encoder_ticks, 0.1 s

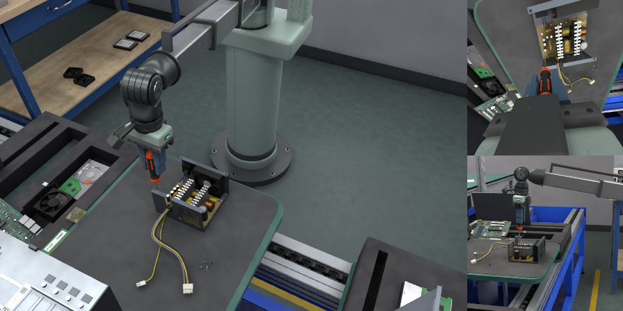R joints -11 101 230 234 -1 -97 -168, 993 186 187, 7 0 -100, 2 100 0, 27. Camera 1458 640 855, -62 -32 -72, -46 89 -1
1919,3195,230,234,2037,944,140,27

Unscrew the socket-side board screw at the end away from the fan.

1919,3196,230,234,2037,942,137,0
